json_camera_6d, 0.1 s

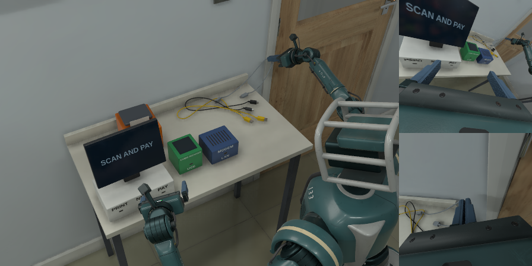R 326 -340 1883, -68 -7 73, 66 -50 57, 3. L -102 173 1227, -1 -32 95, 95 -29 -9, 110. Base. Camera 1182, -2 -73 -68
{"right": {"position": [0.326, -0.340, 1.883], "rotation": [-0.326, -0.864, -0.385, 0.656, -0.499, 0.566], "gripper": 0.003}, "left": {"position": [-0.102, 0.173, 1.227], "rotation": [-0.300, -0.902, -0.311, 0.954, -0.286, -0.090], "gripper": 0.110}, "base": [0.000, 0.000, 0.000]}

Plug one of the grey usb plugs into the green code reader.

{"right": {"position": [0.307, -0.345, 1.861], "rotation": [-0.326, -0.863, -0.385, 0.657, -0.500, 0.565], "gripper": 0.000}, "left": {"position": [-0.102, 0.173, 1.227], "rotation": [-0.300, -0.902, -0.311, 0.954, -0.286, -0.091], "gripper": 0.110}, "base": [0.000, 0.000, 0.000]}
